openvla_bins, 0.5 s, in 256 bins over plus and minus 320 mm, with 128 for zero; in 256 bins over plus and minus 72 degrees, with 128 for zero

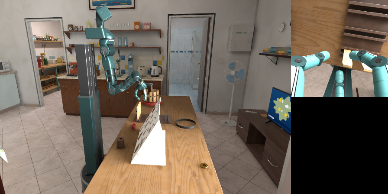R -27 9 1640, 8 91 40, -47 39 -79, 48, tips 0 -32 152, 28 16 152, -28 16 152. Base. Camera 635, 0 -96 -28

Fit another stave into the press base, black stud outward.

123 132 123 133 138 137 83 128 128 128 128 128 128 128 128 128 128 128 128
